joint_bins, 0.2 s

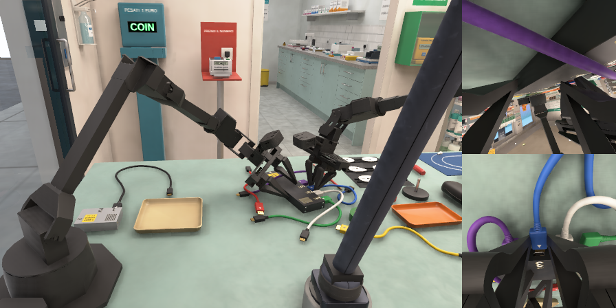R joints 44 35 79 19 60 -77, 394 -71 19, -11 28 -95, -93 -37 0, 19. L joints 40 41 84 67 58 -132, 368 1 30, -32 -76 -57, 80 -54 27, 55. Camera -354 178 426, 92 -2 -38, -2 -100 1

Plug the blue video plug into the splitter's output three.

129 128 126 127 129 129 56 128 128 128 128 128 128 210
